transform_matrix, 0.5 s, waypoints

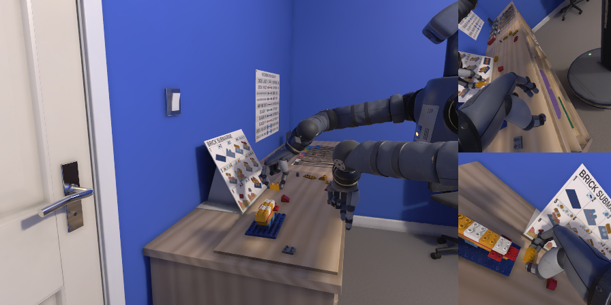R 571 -25 121, 0 0 -100, 99 -17 0, 25, tips 15 26 124, 24 66 126, 7 67 125, -10 42 56, -22 41 51. L 360 211 101, 0 0 -100, 7 100 0, 46, tips 15 -16 124, 23 -77 126, 6 -77 125, -10 -41 66, -22 -39 59. Base. Camera 496 1068 440, 21 -96 -18, -98 -21 -1
right matrix: 0.170 0.985 -0.004 0.571 0.985 -0.170 -0.003 -0.025 -0.004 -0.004 -1.000 0.121; gripper: 0.025; thumb: 0.015 0.026 0.124; index: 0.024 0.066 0.126; middle: 0.007 0.067 0.125; ring: -0.010 0.042 0.056; little: -0.022 0.041 0.051
left matrix: -0.997 0.072 0.000 0.360 0.072 0.997 0.001 0.211 0.000 0.001 -1.000 0.101; gripper: 0.046; thumb: 0.015 -0.016 0.124; index: 0.023 -0.077 0.126; middle: 0.006 -0.077 0.125; ring: -0.010 -0.041 0.066; little: -0.022 -0.039 0.059
base: 0.000 0.000 0.000

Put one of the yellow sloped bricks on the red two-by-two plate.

right matrix: 0.158 0.987 0.002 0.583 0.987 -0.158 0.001 0.007 0.001 0.001 -1.000 0.106; gripper: 0.010; thumb: 0.020 0.064 0.108; index: 0.020 0.044 0.118; middle: 0.006 0.048 0.117; little: -0.021 0.041 0.051
left matrix: -0.997 0.072 0.000 0.360 0.072 0.997 0.000 0.210 0.000 0.000 -1.000 0.101; index: 0.024 -0.078 0.125
